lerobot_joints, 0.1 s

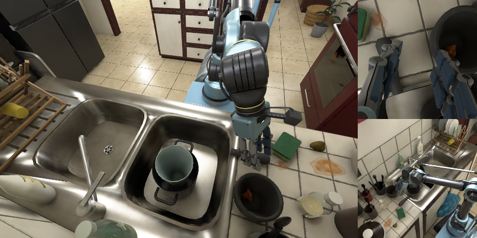R joints -10 -1 107 20 75 123, 806 180 952, 19 38 -91, 90 -44 1, 51. Camera 1053 63 1385, -56 -25 -79, -32 94 -7
{"j1.pos": -9.6, "j2.pos": -1.3, "j3.pos": 107.4, "j4.pos": 20.5, "j5.pos": 74.9, "j6.pos": 122.8, "grip.pos": 42}

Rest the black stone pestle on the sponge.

{"j1.pos": -6.7, "j2.pos": -2.2, "j3.pos": 108.8, "j4.pos": 27.2, "j5.pos": 77.0, "j6.pos": 112.0, "grip.pos": 46}
